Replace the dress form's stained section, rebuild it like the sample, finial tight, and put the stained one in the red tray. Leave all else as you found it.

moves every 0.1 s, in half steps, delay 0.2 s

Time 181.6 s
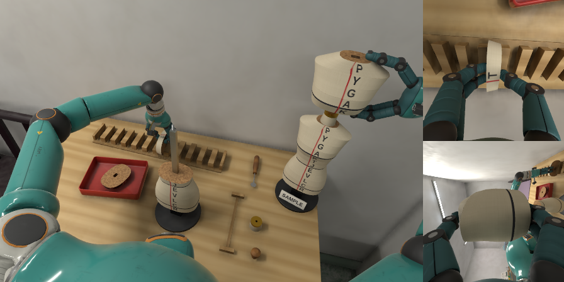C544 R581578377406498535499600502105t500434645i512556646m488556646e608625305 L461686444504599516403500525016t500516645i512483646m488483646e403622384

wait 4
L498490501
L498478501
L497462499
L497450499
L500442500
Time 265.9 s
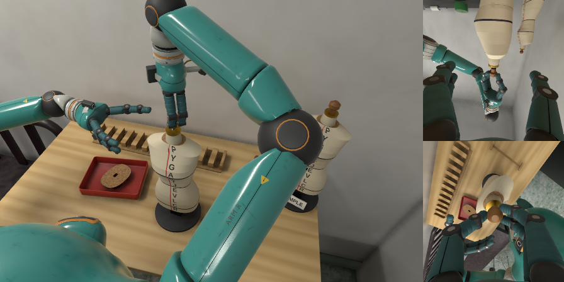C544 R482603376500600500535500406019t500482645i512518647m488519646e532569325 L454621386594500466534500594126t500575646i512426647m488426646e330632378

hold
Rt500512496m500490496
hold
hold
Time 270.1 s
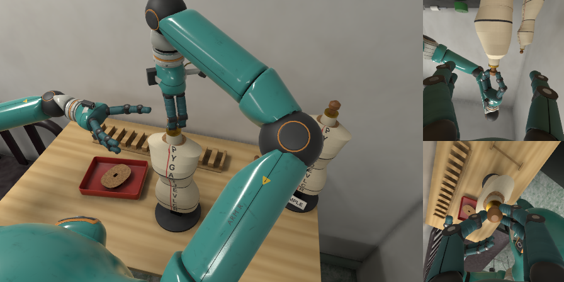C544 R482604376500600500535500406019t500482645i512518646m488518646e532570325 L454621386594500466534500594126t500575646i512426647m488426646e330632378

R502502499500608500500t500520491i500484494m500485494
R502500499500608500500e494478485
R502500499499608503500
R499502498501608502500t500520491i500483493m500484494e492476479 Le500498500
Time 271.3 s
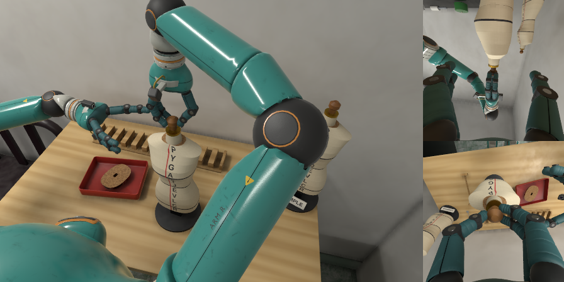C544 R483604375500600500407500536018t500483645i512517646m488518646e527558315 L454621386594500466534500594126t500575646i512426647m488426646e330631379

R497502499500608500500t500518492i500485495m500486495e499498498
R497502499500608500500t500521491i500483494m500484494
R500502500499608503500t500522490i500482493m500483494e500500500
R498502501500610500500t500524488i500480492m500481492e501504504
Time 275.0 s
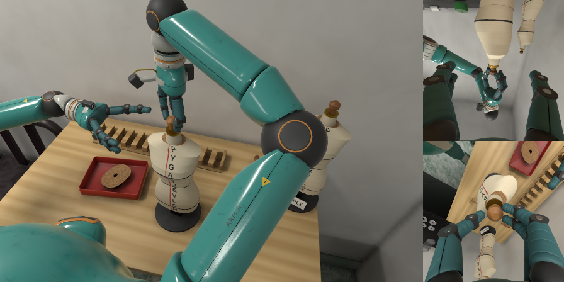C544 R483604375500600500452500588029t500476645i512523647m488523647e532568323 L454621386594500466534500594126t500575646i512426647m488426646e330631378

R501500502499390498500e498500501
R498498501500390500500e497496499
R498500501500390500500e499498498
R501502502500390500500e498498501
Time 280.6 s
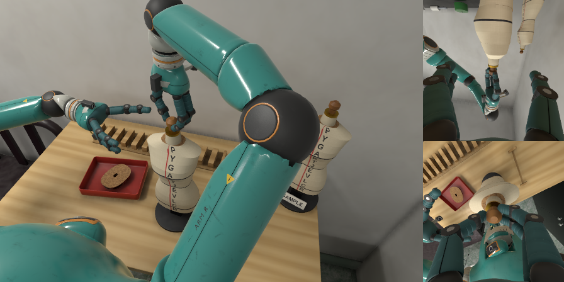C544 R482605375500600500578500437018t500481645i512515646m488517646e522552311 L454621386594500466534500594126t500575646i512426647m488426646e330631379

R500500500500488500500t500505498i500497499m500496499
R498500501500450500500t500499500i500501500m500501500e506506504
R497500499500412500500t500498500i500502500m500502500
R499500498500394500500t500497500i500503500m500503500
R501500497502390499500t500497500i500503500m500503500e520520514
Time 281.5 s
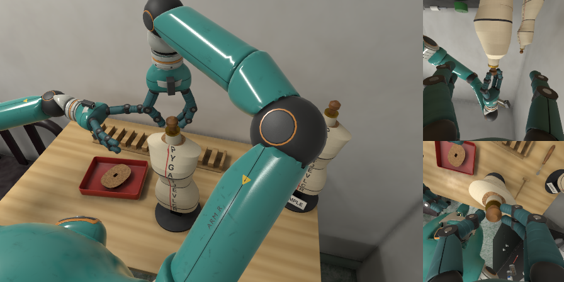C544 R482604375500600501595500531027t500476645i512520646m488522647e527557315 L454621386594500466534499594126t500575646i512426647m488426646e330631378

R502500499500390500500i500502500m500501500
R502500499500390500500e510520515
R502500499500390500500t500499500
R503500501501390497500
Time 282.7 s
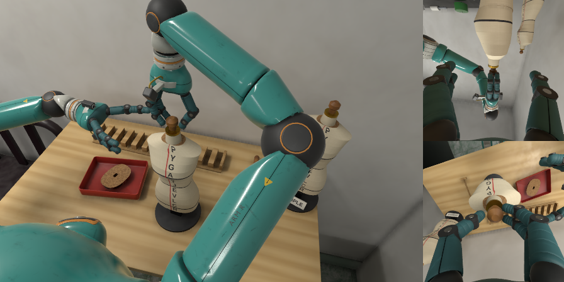C544 R482605375500600500405500530030t500476645i512523647m488523647e533570325 L454621386594500466534500594126t500575646i512426647m488426646e330631379

R499500503499390498500e499502503
R498500501500388500500e500500500
R500500500500388500500e500500500
R499496498502390499500e498498501
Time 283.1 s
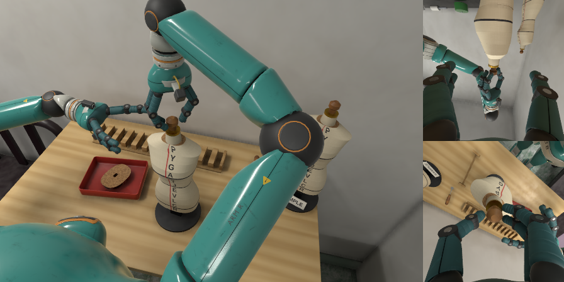C544 R482605375500600500414500450030t500476645i512523647m488523647e533570325 L454621386594500466534500594126t500575646i512426647m488426646e330631378

R497502499500390500500e498502505
R498504501499390498500e500504504
R500498500502388499500e501502502
R499498498500396500500
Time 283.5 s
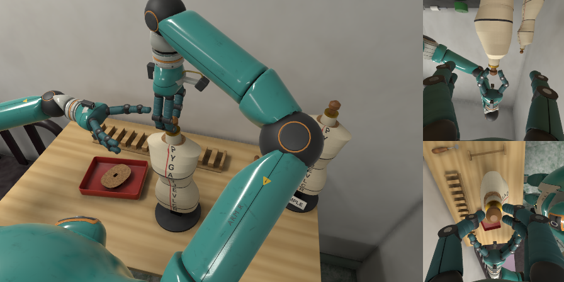C544 R482605375500600500480500402030t500476645i512523647m488523647e533571325 L454621386594500466534500594126t500575646i512426647m488426646e330631378

R499500498500436500500e502508506
hold
hold
hold
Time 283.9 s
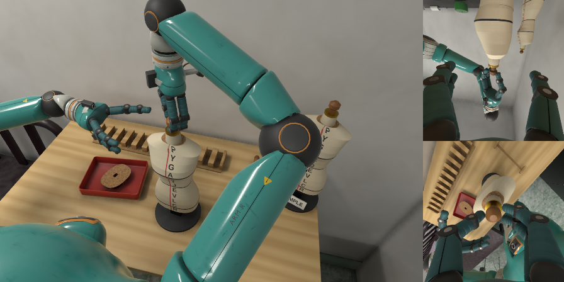C544 R481605375500600500547500412030t500476645i512523647m488523647e533572327 L454621386594500466534500594126t500575646i512426647m488426646e330631378

Rt500504500i500496500m500495500
Rt500505500i500495500m500494500
R500500500500502500500i500495500m500494500
R500500500500506500500t500505500i500495500m500494500
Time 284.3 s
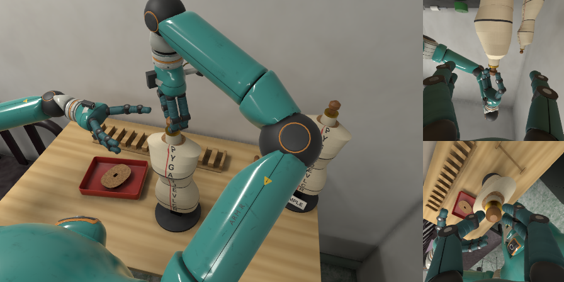C544 R481605375500600500548500412028t500477645i512522647m488522647e533572326 L454621386594500466534500594126t500575646i512426647m488426646e330631378

R500500500500516500500t500501500i500499500m500498499
R500500500500532500500t500510497i500493498m500492497
R500500500500564500500t500519492i500486495m500485494e497486491
R500500500500594500500t500526487i500481492m500480491
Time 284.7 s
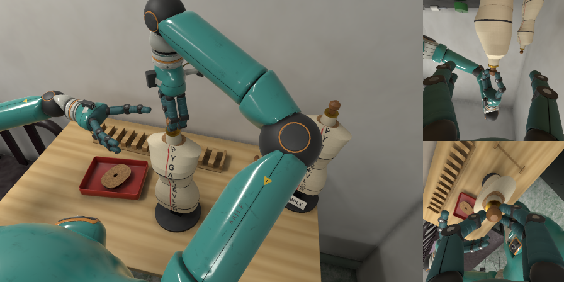C544 R481605375500600500543500410021t500480646i512518647m488518648e533572326 L454621386594500466534500594126t500575646i512426647m488426646e330631378

R502500499500606500500e494478485
R503500501501608502500t500525488i500480492m500479492
R500498500501608502500e496478482
R502500499498608501500m500480492e491476482 Le502500499
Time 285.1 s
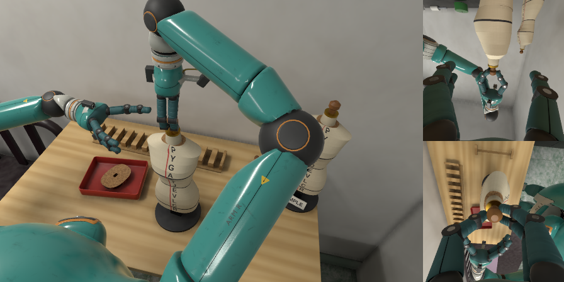C544 R482605375501600500482500402018t500482645i512517646m488517646e532568324 L454621386594500466534500594126t500575646i512426647m488426646e330631378

R500500500500608500500
R500502500500608500500e490480485
R499500498500608500500
R501500497500608500500e489478481
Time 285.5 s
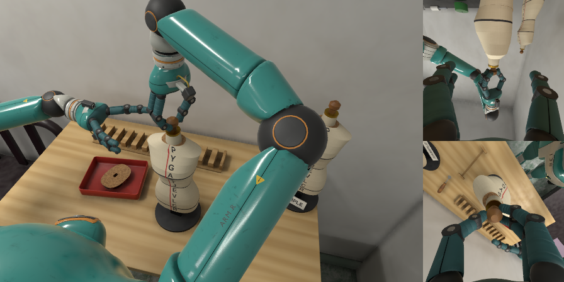C544 R482605375500600500416500446018t500482645i512517646m488517647e530564320 L454621386594500466534500594126t500575646i512426647m488426646e330631378

R501500497500608500500
R499500498500608500500e487478481
R499500498500608500500
R499500498500608500500
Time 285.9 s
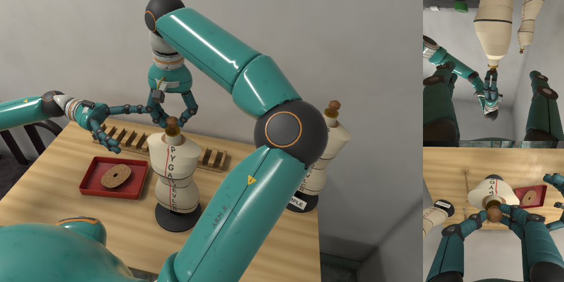C544 R482605375500600500403500525018t500482645i512517646m488516647e528559316 L454621386594500466534500594126t500575646i512426647m488426646e330632379

R499500498498608501500e494494496
R499500498500608500500e500500500
R500500500500608500500e501502502
R500500500498608501500e498500501
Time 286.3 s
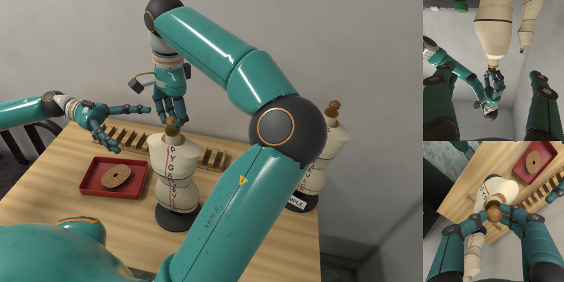C544 R482605375500600500452500588018t500482645i512517646m488516646e526556314 L454621386594500466534500594126t500575646i512426647m488426646e330631378

R497500499498608501500e501502502
R497500499500610500500e503502501
R498500501498608501500
R500500500498608501500e497500503
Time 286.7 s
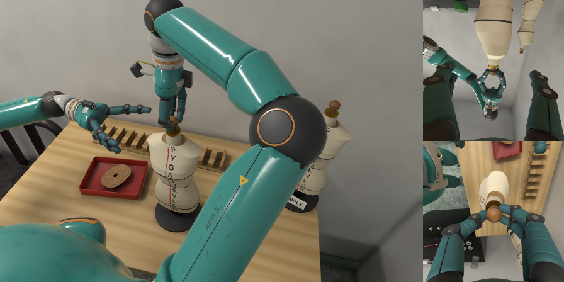C544 R482605375500600500532500595018t500482645i512517646m488516646e526556314 L454621386594500466534500594126t500575646i512426647m488426646e330631379

R498500501500608500500
R500500500501610502500e500500500
R498500501499608503500e504506505
R500500500499608503500
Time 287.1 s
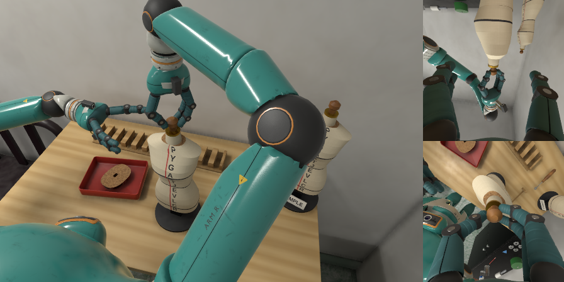C544 R482605375501600500591499541018t500482645i512517646m488516647e525555314 L454621386594500466534500594126t500575646i512426647m488426646e330631378

R499500503498608501500
R498500501498602501500
R498500501500562500500
R500500500500522500500
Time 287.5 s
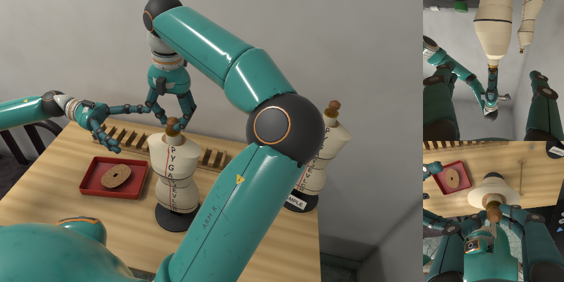C544 R482605375500600500592500461018t500482645i512517646m488516647e524554313 L454621386594500466534500594126t500575646i512426647m488426646e330631379

hold
hold
R500500500500496500500t500519491i500485494m500485494
R500500500500488500500t500507498i500495499m500495499
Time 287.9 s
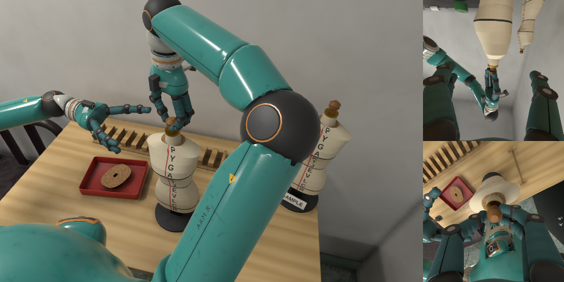C544 R481605375500600500578500437018t500482645i512517646m488516647e523553312 L454621386594500466534500594126t500575646i512426647m488426646e330631379

R500500500500450500500t500499500i500501500m500501500
R501500497500410500500t500498500i500502500m500502500e517516511
R501500497500394500500t500497500i500503500m500503500
R501500497500390500500t500497500i500504500m500504500
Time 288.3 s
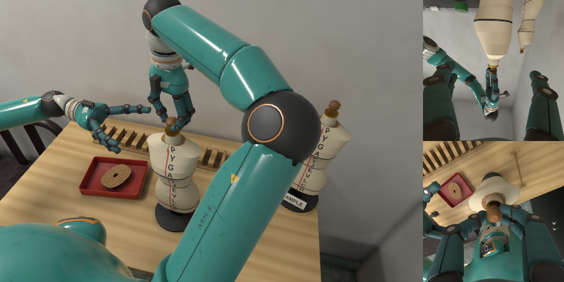C544 R481605375500600500587500452020t500481646i512518647m488517647e524554313 L454621386594500466534500594126t500575646i512426647m488426646e330631379

R502502499500390500500e518522515
R503500501500390500500m500503500
R500498500500390500500
R502500499500390500500e514522514
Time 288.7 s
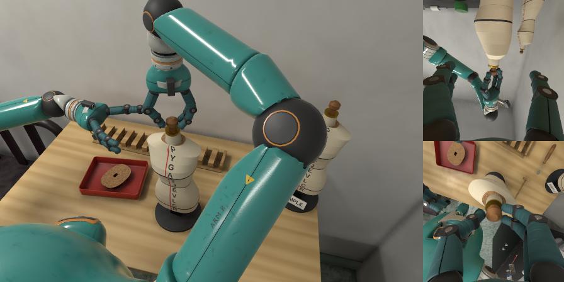C544 R482605375500600500595500531027t500477646i512522647m488521647e528559317 L454621386594500466534500594126t500575646i512426647m488426646e330631378

R502500499500388500500
R502500499500388500500t500499500
R503498501502390499500e511520513
R503500501500392500500
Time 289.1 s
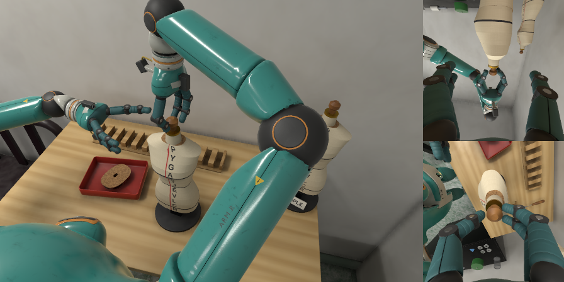C544 R482605375500600500540500592029t500477646i512523647m488523647e531564320 L454621386594500466534500594126t500575646i512426647m488426646e330632379

R500500500499390498500
R501504504499388498500e505524519
R501500502500388500500e502514512
R501500502500390500500e501502502
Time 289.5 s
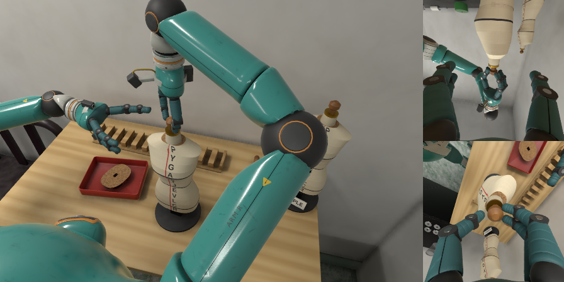C544 R482605375500600500459500591030t500476646i512523647m488523647e533569324 L454621385594500466534500594126t500575646i512426647m488426646e330631378

R498498501502390499500e498492494
R500500500499390498500e496498501
R500498500499390498500e499502503
R499502503500390500500e498502505
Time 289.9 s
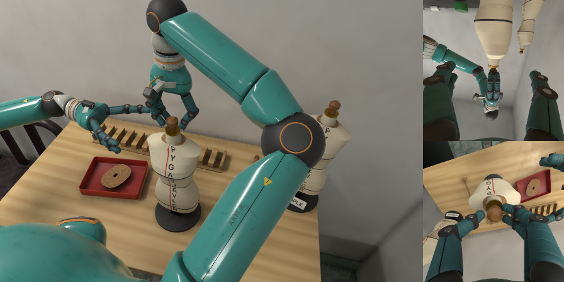C544 R482605375500600500405500530030t500476646i512523647m488523647e533570325 L454621386594500466534500594126t500575646i512426647m488426646e330631379

R499502503500390500500e500500500
R498498501500388500500e497500503
R498498501501388497500e497496499
R498502501501390497500e501500497
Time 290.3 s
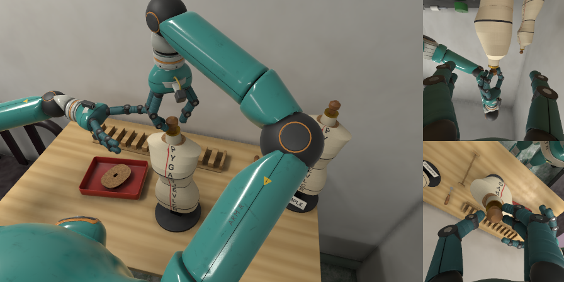C544 R482605375500600500414500449030t500476646i512523647m488523647e533571325 L454621386594500466534500594126t500575646i512426647m488426646e330631378

R499500498500390500500e501502502
R499498498500390500500e503504501
R500502500499390498500e501510508
R498500501499396498500
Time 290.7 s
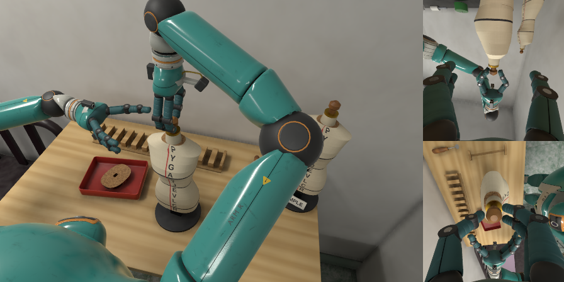C544 R482605375500600500480500402030t500476646i512523647m488523647e533570325 L454621386594500466534499594126t500575646i512426647m488426646e330631378

R498500501500436500500
R500502500500478500500
hold
hold
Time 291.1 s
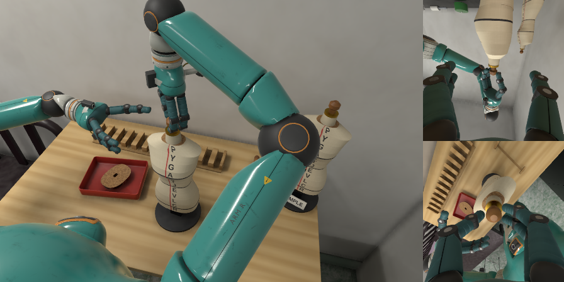C544 R481605375500600500547500412030t500476646i512523647m488523647e533573328 L454621386594500466534500594126t500575646i512426647m488426646e330631378

Rt500505500i500496500m500495500
Ri500495500m500494500
R500500500500502500500t500505500i500495500m500494500
R500500500500506500500t500505500i500495500m500494500
R500500500500518500500t500501500i500498500m500499500
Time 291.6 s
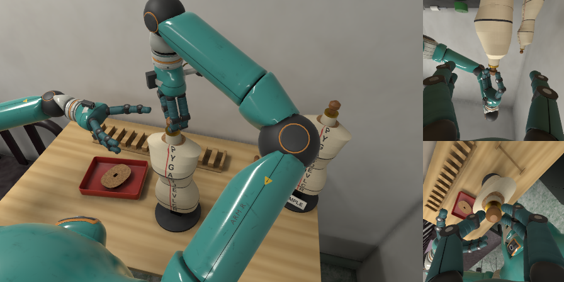C544 R481605375500600500549500413024t500479646i512520647m488520647e533573328 L454621386594500466534500594126t500575646i512426647m488426646e330631378

R500500500500534500500t500510496i500493497m500492497
R501500502501564502500t500520491i500486494m500485493e501484485
R503500501501592502500t500526487i500481492m500479491
R502498499500606500500e496480484
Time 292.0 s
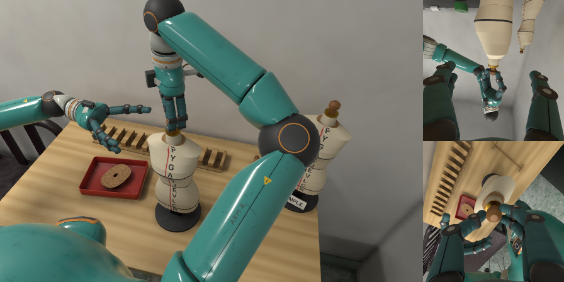C544 R481605375500600500536500407021t500480646i512518647m488518647e533573327 L454621386594500466534500594126t500575646i512426647m488426646e330631378

R500498500500608500500t500525488e494476483
R500498500501608502500i500481492
R502500499501608502500e494478485
R502500499500608500500
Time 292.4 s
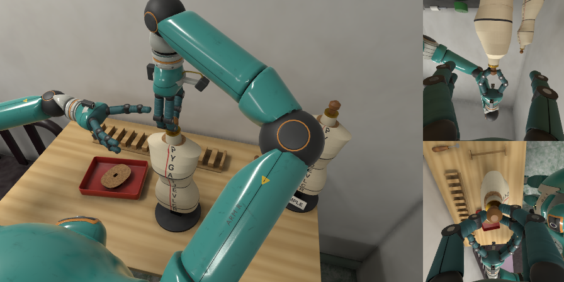C544 R482605376500600500462500407018t500482645i512517646m488517647e532568324 L454621386594500466534499594126t500575646i512426647m488426646e330631378

R499498498500608500500e489476481 Le500498500
R500502500499608503500
R501498497500608500500e490478480
R501498497500608500500
